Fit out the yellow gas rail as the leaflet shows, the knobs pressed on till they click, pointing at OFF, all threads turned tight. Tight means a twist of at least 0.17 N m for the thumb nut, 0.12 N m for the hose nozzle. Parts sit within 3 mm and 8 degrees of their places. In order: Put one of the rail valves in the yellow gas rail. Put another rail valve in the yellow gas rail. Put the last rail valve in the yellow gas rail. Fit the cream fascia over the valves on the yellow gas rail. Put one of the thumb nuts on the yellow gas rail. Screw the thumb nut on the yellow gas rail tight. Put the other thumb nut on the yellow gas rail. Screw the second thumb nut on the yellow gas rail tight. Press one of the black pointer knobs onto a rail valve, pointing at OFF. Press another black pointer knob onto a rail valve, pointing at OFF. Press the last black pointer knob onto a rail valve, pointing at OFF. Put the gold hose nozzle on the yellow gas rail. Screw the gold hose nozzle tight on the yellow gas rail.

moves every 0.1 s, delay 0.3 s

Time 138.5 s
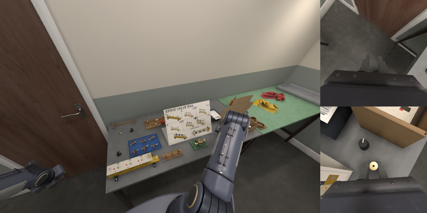C539 R633697395527589536580500439024e583587331 L361670301470592524564501577024e393554241 E480539

R464474488500482500500
R455475485500478500500
R448476483500474500500
R443476482500471500500
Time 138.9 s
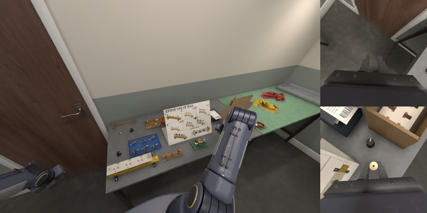C539 R623686392520589540589500455024e583575323 L361670301470592524564501577024e393554241 E480539

R442477481499471501500
R443478481499472501500
R442480480500473500500
R442483479500475500500
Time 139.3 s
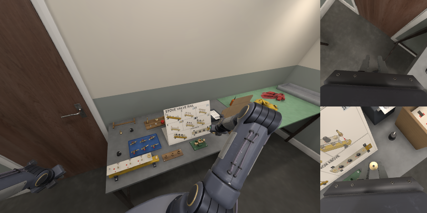C539 R603677386505589545599499489024e585563310 L361670301470592524564501577024e393554241 E480539

R441487478500477501500
R442491479500480501500
R441494478500482500500
R442496477500484500500
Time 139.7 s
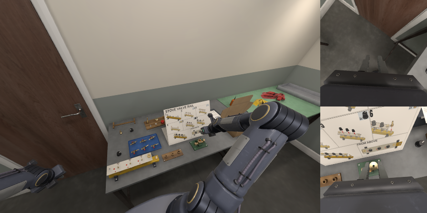C539 R575668376486589543595500531024e583556301 L361670301470592524564501577024e393554241 E480539

R441497477500485501500
R441497477499485501500
R442497477499484500500
R442496477500484500500
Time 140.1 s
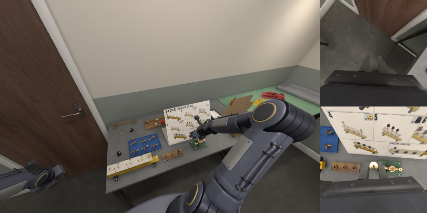C539 R552666367477589539585499552024e577551299 L361670301470592524564501577024e393554241 E480539

R443496477500485500500
R442497476500485501500
R441497476500485501500
R441497476500485500500
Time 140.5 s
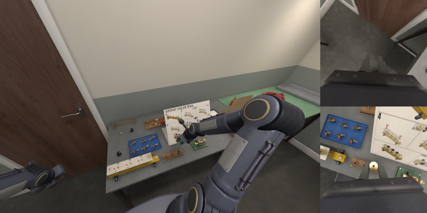C539 R527665358469590532571500570024e569548301 L361670301470592524564501577024e394554241 E480539

R441498476500485500500
R443499477500487501500
R443500477500488501500
R443502477500489500500
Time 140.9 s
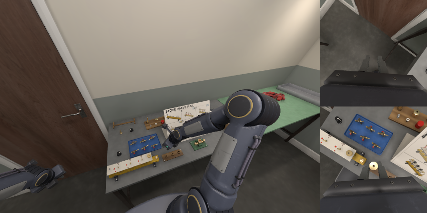C539 R498664346462590523551500586024e555547306 L361670301470592524564501577024e394554241 E480539

R443503478500490500500
R442503478500491501500
R442503477500491501500
R443504477501491501500
